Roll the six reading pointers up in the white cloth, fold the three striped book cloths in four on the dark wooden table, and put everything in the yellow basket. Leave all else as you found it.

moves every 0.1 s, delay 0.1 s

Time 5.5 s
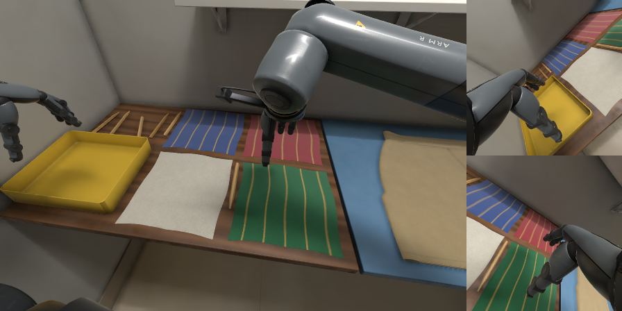C543 R520575343500600500531500595096t517487622i529606624m506607625r482607621e594532282 L404564336500600499468499405096t517513622i529394623m506393625r482393621e378574247 E519543

hold
E501490
E505464
E509432
E512407
E513400
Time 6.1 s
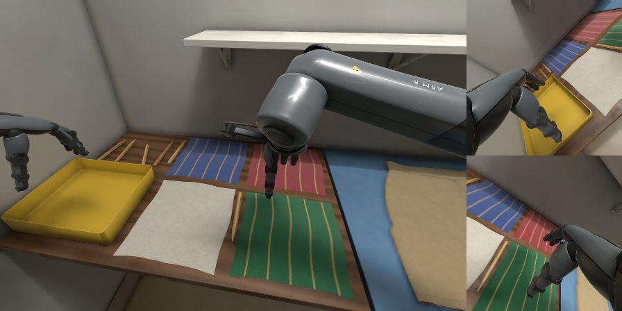C533 R523578340500600500534500594096t517487622i529606624m506607625r482607621e595536278 L407568336500600499466499406096t517513622i529394623m506393625r482393621e379577248 E520533

E511416
E507447
hold
hold
hold
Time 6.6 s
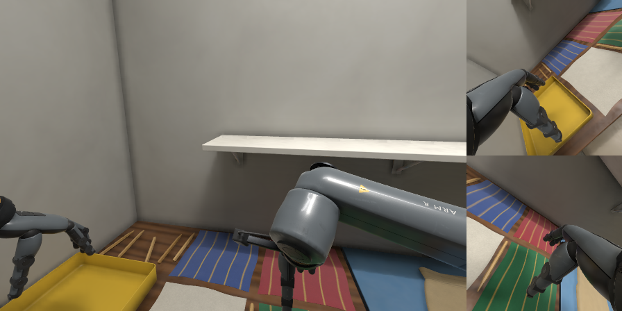C513 R528586338500600500538500592096t517487622i529606624m506607625r482607621e598543271 L412575339500600499461499408096t517513622i529394623m506393625r482393621e380585253 E523513

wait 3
E499503
E497519
E492548
E487582
E482612
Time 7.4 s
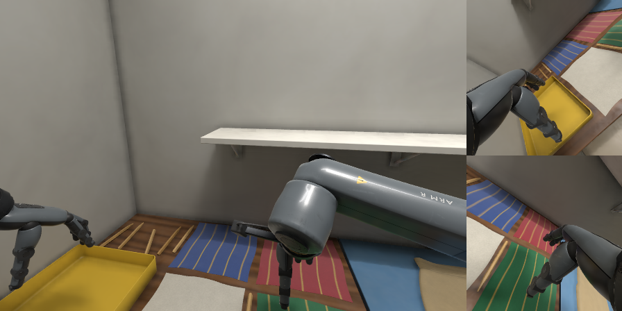C516 R527584338500600500537500593096t517487622i529606624m506607625r482607621e597542273 L411574338500600499462499407096t517513622i529394623m506393625r482393621e379583251 E522517

E480631
E479635
E480625
E484601
E490566
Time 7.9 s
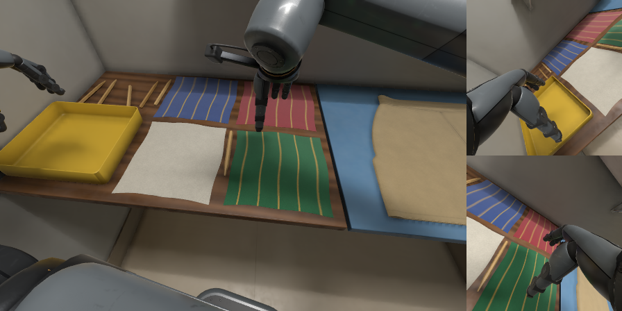C554 R515571346500600500527500596096t517487622i529606624m506607625r482607621e592529289 L399561334500600499473499404096t517513622i529394623m506393625r482393621e378570244 E516554

hold
hold
hold
hold
hold
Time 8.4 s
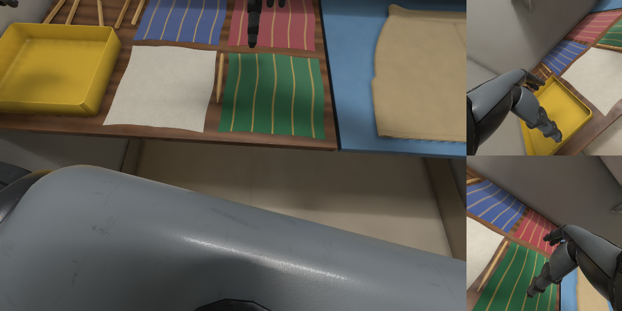C567 R510568350500600500523500597096t517487622i529606624m506607625r482607621e590526296 L396557334500600499476499403096t517513622i529394623m506393625r482393621e377567243 E514568

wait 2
R500498500 L500498500
R500493500e500493500 L500493500e500493500
R500486500e500486500 L500486500e500486499
R500480500e500481500 L500480499e500481500
R500476499e500478500 L500476499e499478502
R500476499e500478500 L500476500e499478502
